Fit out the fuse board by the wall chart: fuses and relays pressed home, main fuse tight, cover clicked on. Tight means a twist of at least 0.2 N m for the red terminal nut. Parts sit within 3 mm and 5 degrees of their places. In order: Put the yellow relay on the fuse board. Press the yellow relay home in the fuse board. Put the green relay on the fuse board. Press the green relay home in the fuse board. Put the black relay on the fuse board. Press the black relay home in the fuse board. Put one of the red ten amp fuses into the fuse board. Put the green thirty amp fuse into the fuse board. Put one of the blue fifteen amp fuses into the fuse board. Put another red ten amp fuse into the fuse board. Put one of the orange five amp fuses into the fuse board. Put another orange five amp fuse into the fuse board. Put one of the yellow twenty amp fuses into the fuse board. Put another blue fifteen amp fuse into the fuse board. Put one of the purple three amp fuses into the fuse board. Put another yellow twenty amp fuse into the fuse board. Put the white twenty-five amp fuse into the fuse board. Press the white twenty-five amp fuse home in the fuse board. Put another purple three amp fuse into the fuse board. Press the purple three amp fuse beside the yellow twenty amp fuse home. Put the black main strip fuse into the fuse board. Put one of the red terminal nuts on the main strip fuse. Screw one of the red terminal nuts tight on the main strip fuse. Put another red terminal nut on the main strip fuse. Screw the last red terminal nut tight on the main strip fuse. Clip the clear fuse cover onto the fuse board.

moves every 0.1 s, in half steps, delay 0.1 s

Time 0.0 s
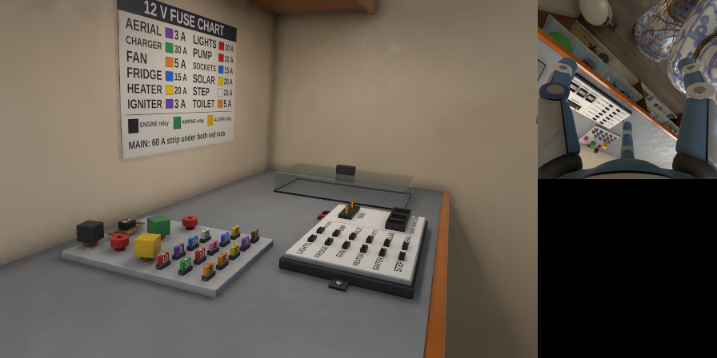C512 R619502400500600500484499401142t500418647i571541647m429541647e664428334

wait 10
R500498500t500506500i495497500m505497500
R500496500t500512500i490494500m510494500
Rt500511500i490494500m510494500
Rt500509499i491495499m509495499
Rt500506500i491495500m509495500
Rt500505500i490495500m510495500
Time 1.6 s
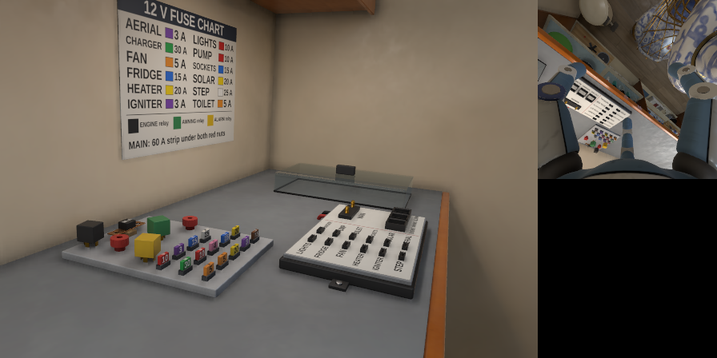C512 R619501400500600500484500401121t500431647i559534647m441534647e664428334

Rt500506500i490494500m510494500
Rt500507500i490494500m510494500
Rt500508500i490494500m510494500 B502501498
Rt500508500i490494500m510494500 B507506489
Rt500508500i490494500m510494500 B516513476
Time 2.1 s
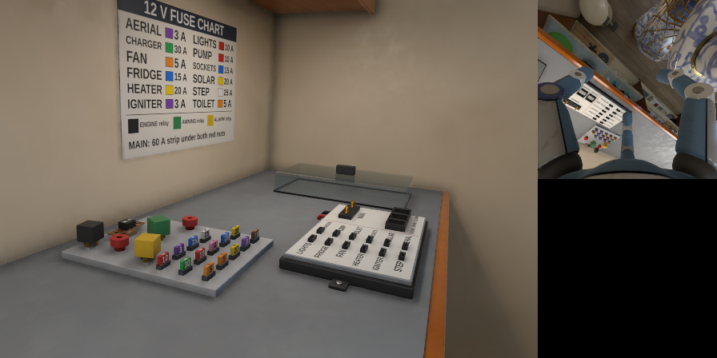C512 R619501401500600500484499401092t500441647i545526647m455526647e664428334

Rt500508500i490494500m510494500 B525520464
Rt500508500i489494500m511494500 B534526453
Rt500510500i489494500m511494500 B540531443
Rt500512500i489494500m511494500 B545534436
Rt500512500i489494500m511494500 B548536432
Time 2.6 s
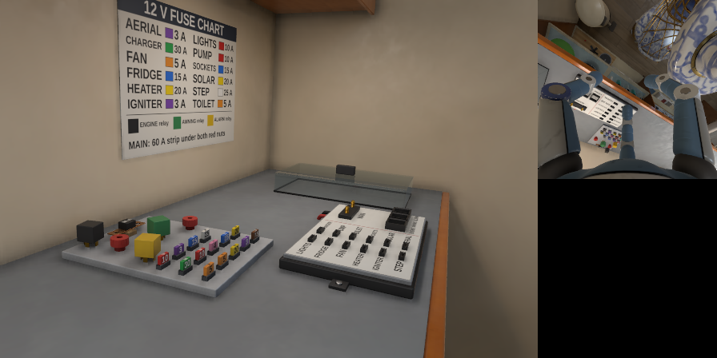C512 R613501398499600500470499405060t500454647i529517647m471517647e648428325

Rt500512500i489493500m511493500 B549536431
Rt500513500i495497500m505497500 B548536432
Rt500513500i495497500m505497500 B546534436
Rt500513500 B541531443
Rt500508497i487493494m513493494 B534526451
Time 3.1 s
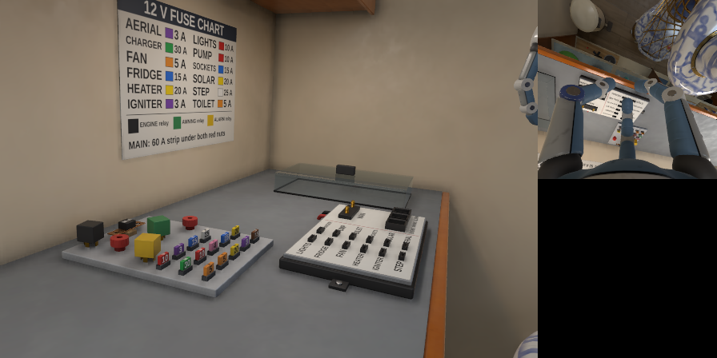C512 R602501395499600500447500415028t500474647i517510647m483510647e618428316

Rt500502499i499499499m501499499 B526520462
Rt500501500 B518514474
B509507487
hold
Ri501501501m499501501
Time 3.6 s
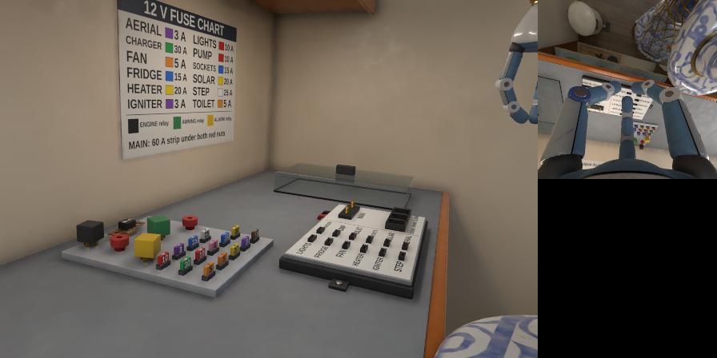C512 R596501395500600500437500422018t500482646i514508646m486508646e602428314

hold
hold
R500498500t500496500i504502500m496502500
R500496500t500490500i509505500m491505500
Rt500490500i509505500m491505500
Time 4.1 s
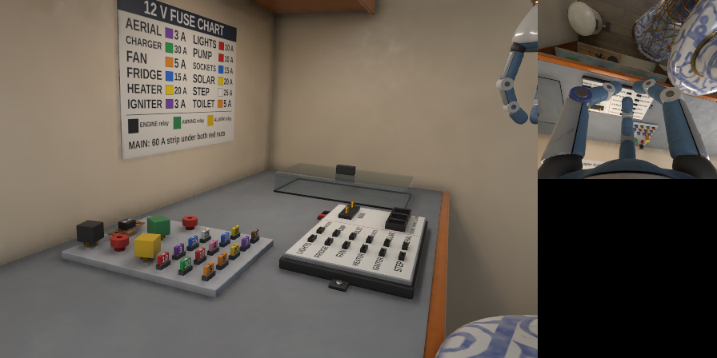C512 R597501395499600500437499422021t500481646i516509647m484509647e603428314

Ri507504500m493504500
hold
hold
hold
R498500502500502500500
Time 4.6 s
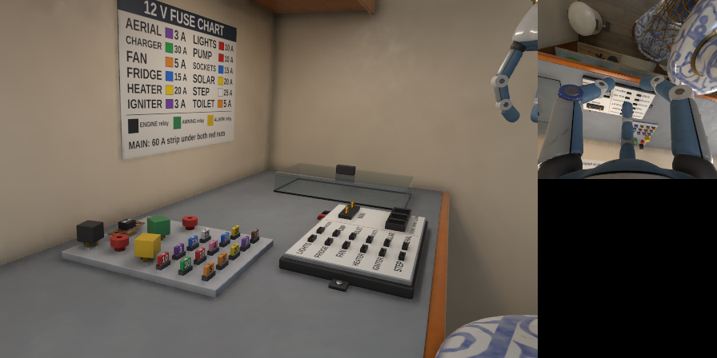C512 R597501395499600500437500422041t500471646i525514647m475514647e603428314

R493500503500506500500
R487498505500512498500
R478498508502518498500
R468500507502522498500
R461502510502528498500
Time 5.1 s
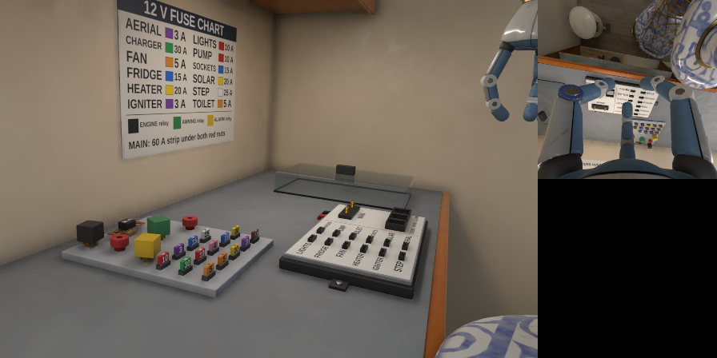C512 R593501396500600501429501429042t500471646i525514647m475514647e601428315

R453502510502534498500e491498514
R445502511502540500500e493498515
R439502509504546501500
R431504508504550499500
R423506504504552501500
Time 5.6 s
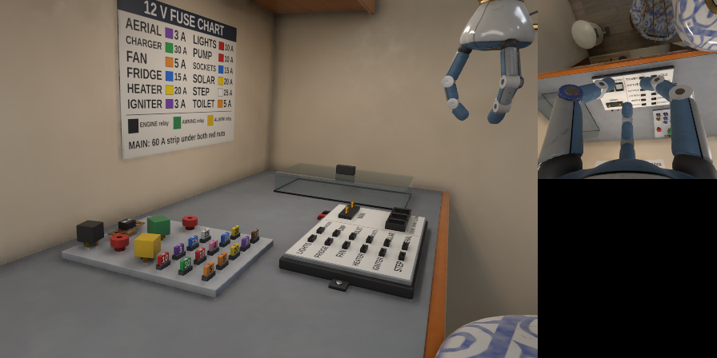C512 R579501398503600502409503460042t500471646i525514647m475514647e598427319

R418506501505556503500
R415508496505560503500
R410510489503562503500
R409514485503564505500
R408514480505566505500
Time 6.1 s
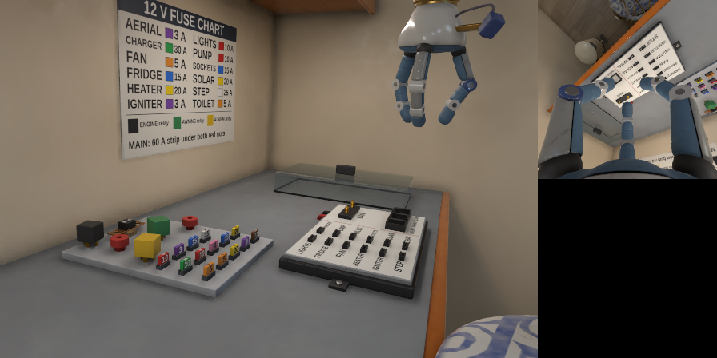C512 R556504397504600504401503513042t500471646i525514647m475514647e591427323

R408516472505566505500
R407518466503566507500
R410518462501566506500
R415518457501564506500
R420520452500562508500
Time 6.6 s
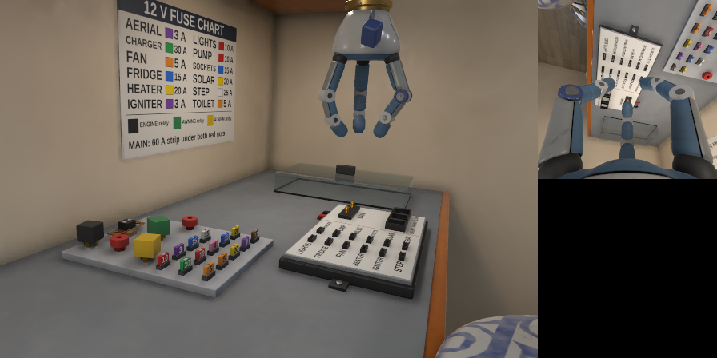C512 R531508388504600505426499568042t500471646i525514647m475514647e584427327

R425520449500560508500
R431518449499558506500
R438518448499554506500
R443518449497550505500
R451516451497546503500
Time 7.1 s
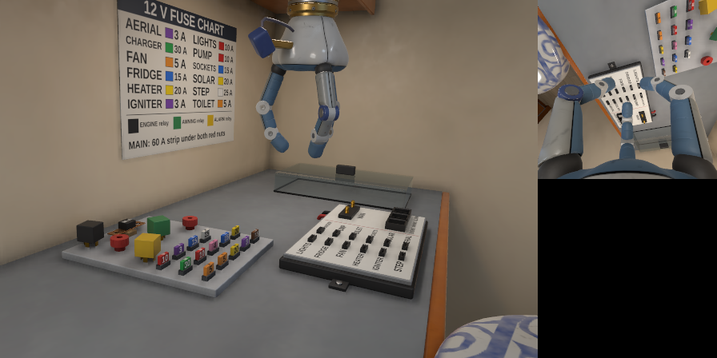C512 R513514374501600504471497596042t500471646i525514647m475514647e577427329

R459514454497540503500
R466512458497534503500
R471510463497530503500
R478508471498524502500
R484506478498518502500
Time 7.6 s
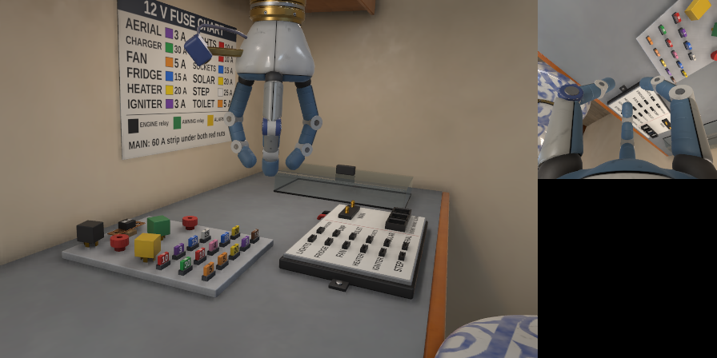C512 R503517363500600501504499600042t500471646i525514647m475514647e572428329

R491504486498512502500
R495502493
hold
R500500500500500500500
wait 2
R489504506
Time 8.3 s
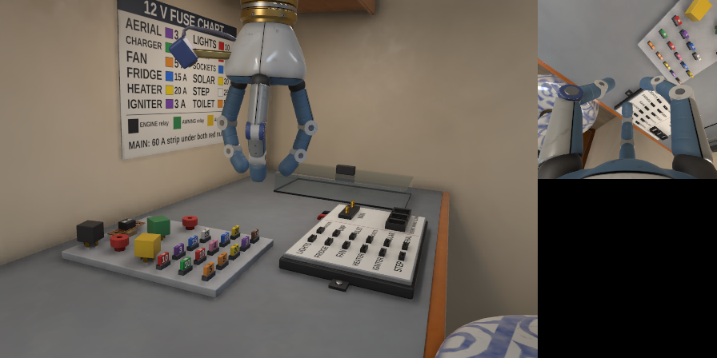C512 R501518360500600500512500599042t500471646i525514647m475514647e571428329

R472512515
R449522530
R430530540
R414536549
R407540554
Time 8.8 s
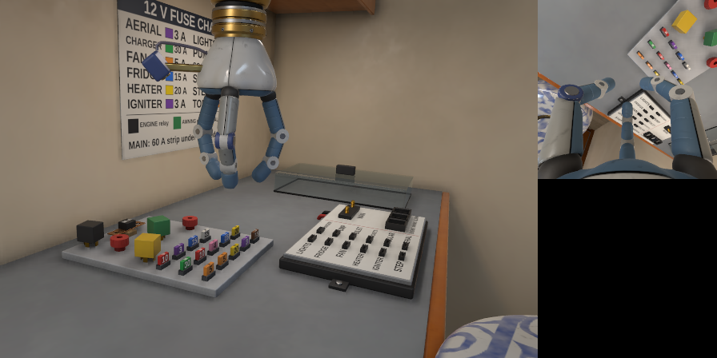C512 R491522366501600500512500599042t500471646i525514647m475514647e560432334

R404544557
R404542555
R411540551
R423536543
R451532528
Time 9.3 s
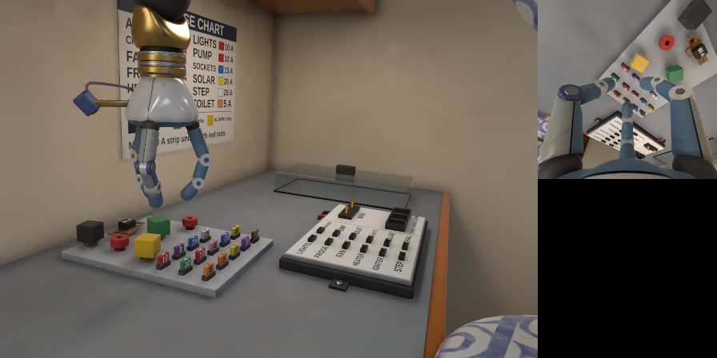C512 R466533380501600499512501599042t500471646i525514647m475514647e536449346

R476528515
R492516507
hold
hold
hold
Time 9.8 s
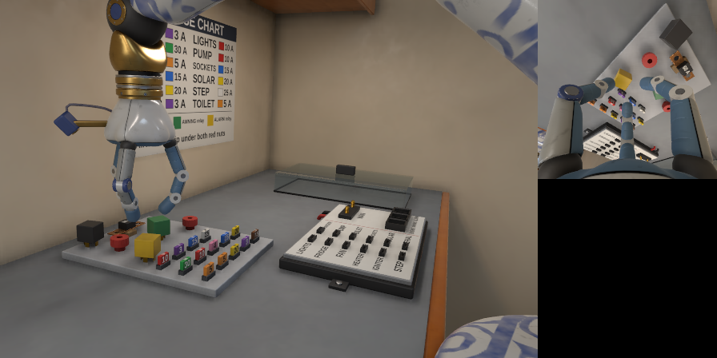C512 R459539384500600500512500599042t500471646i525514647m475514647e530456349

R500500500
R500502498
R503510497
R507518495
R509526494500498500500
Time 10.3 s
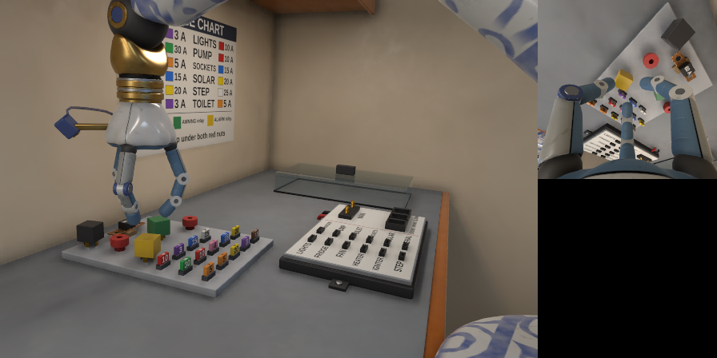C512 R459541383500600500512500599042t500471646i525514647m475514647e530456349

R510530492
R508530493
R502528498t500502500i497499500m503499500
R500526500t500504500i495497500m505497500
R500522500t500504500
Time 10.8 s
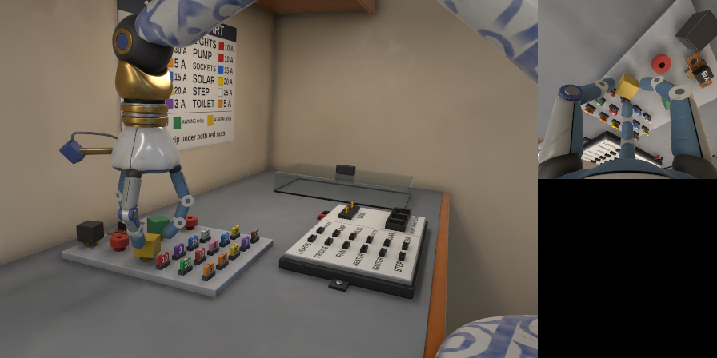C512 R461549382500600500511500599039t500472646i524514647m476514647e529456349

R500512500t500504500i495497500m505497500
Rt500504500i495497500m505497500
Rt500504501i499500500m501500500
Rt500504500i500501499m500501499
Rt500502499i495498498m505498498
Rt500506497i488493495m513493495
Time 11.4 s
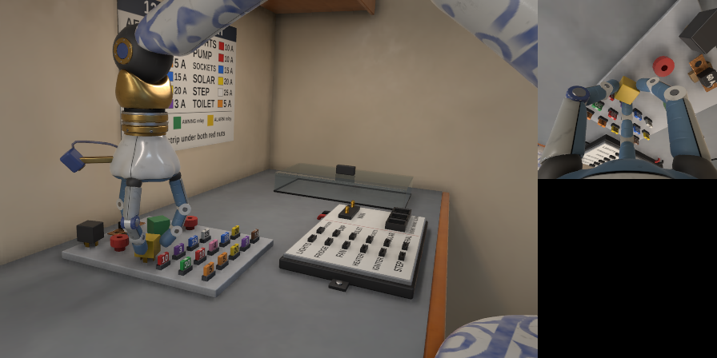C512 R461551382500600500511500599030t500479647i521512647m479512647e529457349

Rt500510495i482489492m518489492
Rt500512495i481490491m519490491
hold
Ri482492491
R500496500
R500482500
R504466501
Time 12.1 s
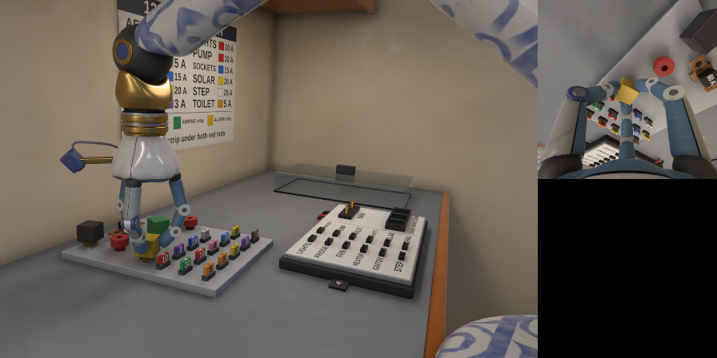C512 R461551382500600500511500599026t500480646i519510646m481510646e529457349

R519452508
R539446520500504500500
R570456535500506500500
R596470549500508500500
R611484556500510500500
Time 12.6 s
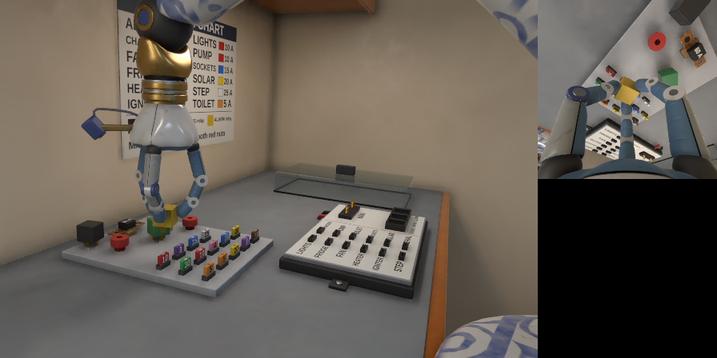C512 R469540386500600500513500599026t500480646i519510646m481510646e536450349

R615496557498510498500
R615500557498510498500
R614500559500510498500
R616498560500510498500t500511494i481493491m519493491
R614498559500510498500
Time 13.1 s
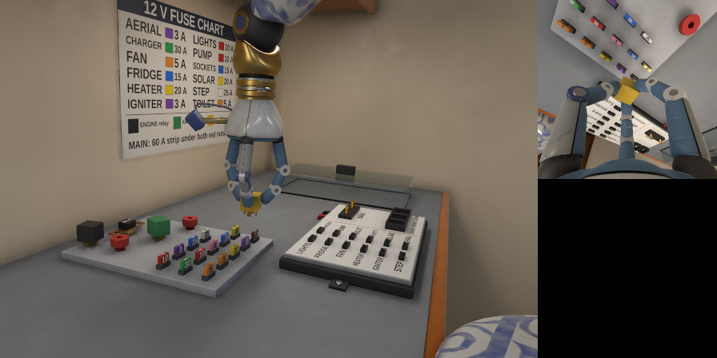C512 R499538402499600500522500598026t500480646i519510646m481510646e552440351

R615500557500510498500
R615500557500508500500
R615498557500508500500e542494521
R614498559500510498500
R614500559500510498500
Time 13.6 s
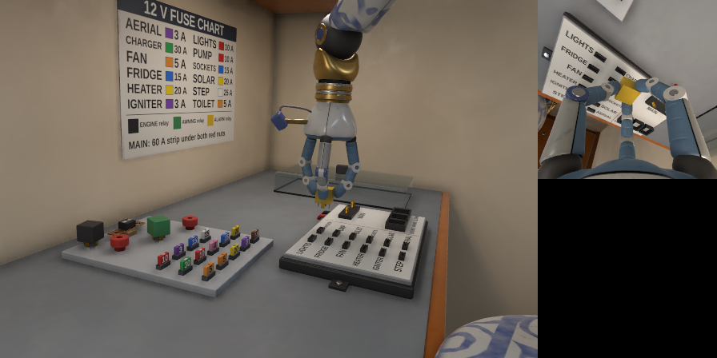C512 R530538418499600500530500595026t500480645i519510646m481510647e565437354

R615500557500510498500
R615500557500510498500
R611502556500510498500
R597508551500508500500
R581516542500506500500
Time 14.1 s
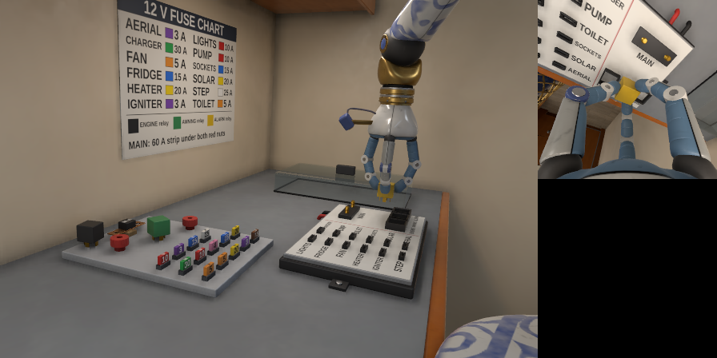C512 R561538434500600500539500592026t500480645i519510646m481510647e573438362

R552526525500504498500
R522530511
R506520501
hold
hold
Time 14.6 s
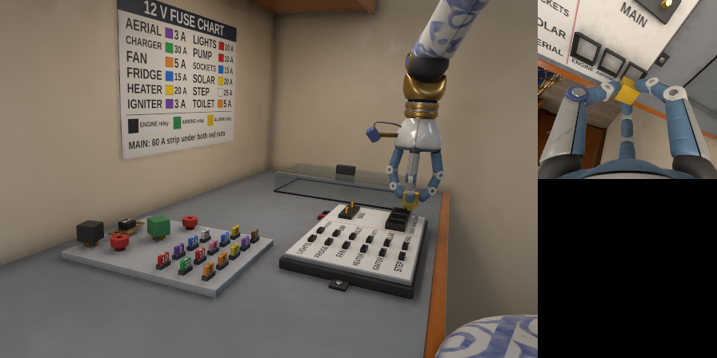C512 R573544440500600500542500591026t500480645i519510646m481510647e575442369

hold
R495500505502500500500
R490502510504500499500
R487504512504500499500
R487506512504500499500t500510496i481494491m519493491
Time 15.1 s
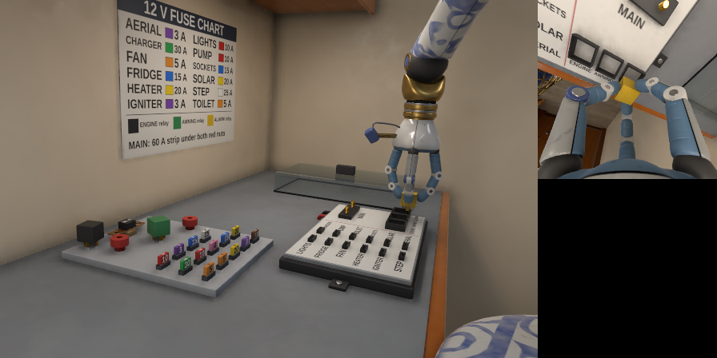C512 R572544441500600501542499591026t500480645i519510646m481510647e575442369

R490508508
R495508503
hold
hold
Rt500508497i485495494m515495494
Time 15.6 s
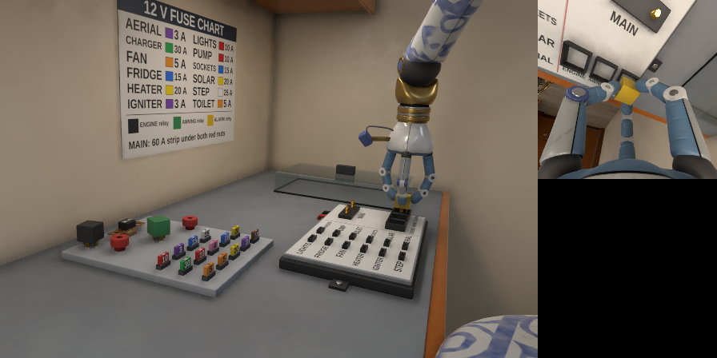C512 R570545443501600503542497591026t500480645i519510646m481510647e574443370

Rt500503499i495498498m505498498
Rt500499500i501500500m499500500
Rt500499500i501501500m499501500
Rt500498500i501501500m499501500
Rt500498500i502501500m499501500
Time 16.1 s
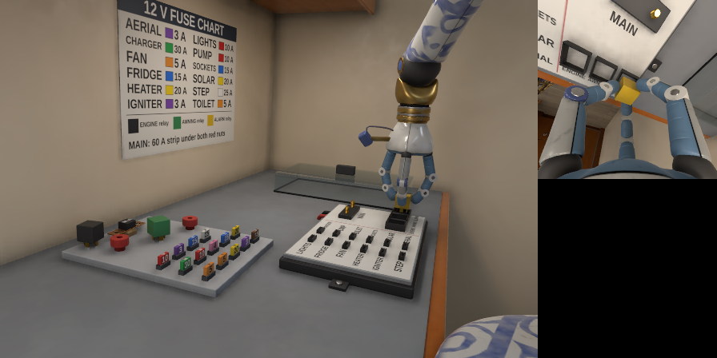C512 R570546443501600503542497591030t500479646i521511647m479511647e574443370

Rt500497500i502502500m498502500
Rt500498500
hold
Rt500498501i501501500
Rt500498501
Rt500498501
hold
Rt500499500
R500498500t500499500
R500488500
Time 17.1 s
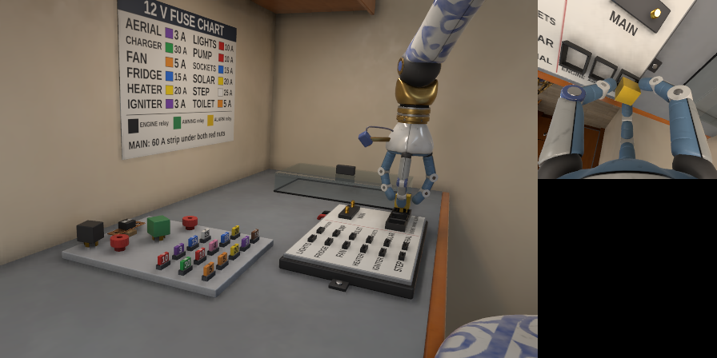C512 R570546443501600503542497591038t500474647i524514647m476513647e574443370

R500478500t500503500i497498500m504498500
R500472500496500501500t500503499i496498498m505498498
R500474500493500503500t500507498i491495497m509495497
R500484502t500504500i496498500m504498500
Rt500508501i494496501m506496501
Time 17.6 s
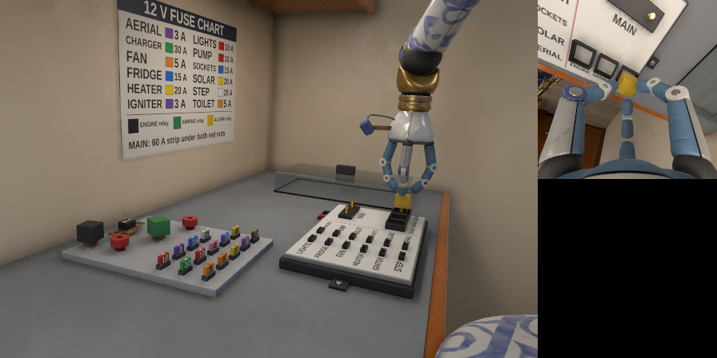C512 R570540443500600501542500591026t500478645i518510645m483510645e574442369

Rt500501501i501500501m500500501
R500502500t500506498i492496497m508496497
Rt500503500i497498500m503498500
Rt500504501
Ri499499502m501499502
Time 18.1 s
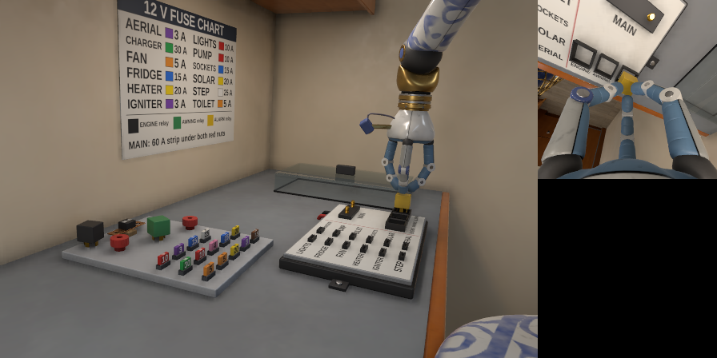C512 R570540443500600500542500591013t500485646i512507645m488507646e575443369

Rt500502499i497498499m504498499
R500506500t500508496i489494494m511494494
R500510500t500501500i499500500m500501500
R500514500m497502502
R500514500
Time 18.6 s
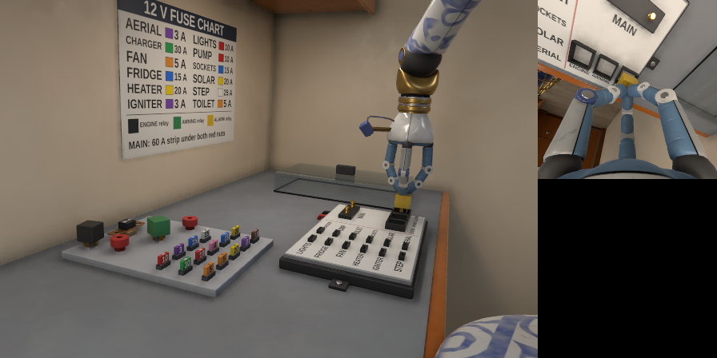C512 R570541443500600500542500591003t500490645i508505645m492504645e574443370

R500518500
R500520500t500498501i502501501
R500524500m497501501
R500526502i502501502m497502502
R500524502t500497502i503501502m496502502
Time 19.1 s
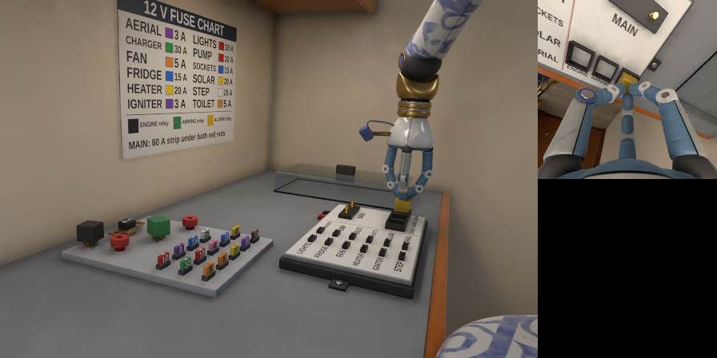C512 R570544443500600501542499591006t500489645i509506645m491506645e574443370

R500520500i503501502
Rm495502502
Rt500496503i504501503m495502503
hold
Rm494502503
R500518500t500495503i505501503
R500506500
R498490500t500492503i508503503m492504503
R485478495t500485502i514507502m487507502
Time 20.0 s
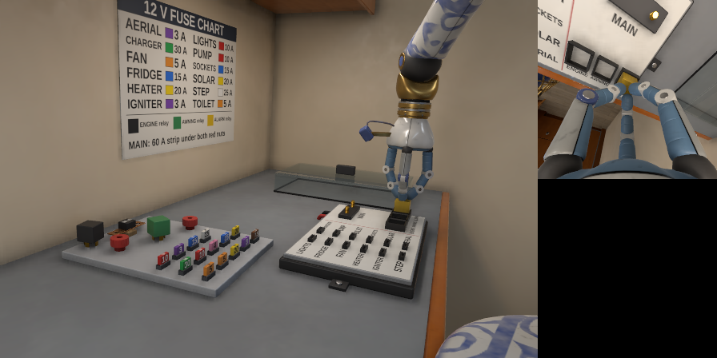C512 R570543443500600500542500591009t500488647i510506647m488506647e574444371

R468470489500504500500t500485499i514508499m488507499
R437480478500508500500t500489498m491506498
R413494469500510500500t500495498i505504498
R395500463500512500500
R386500459500514500500
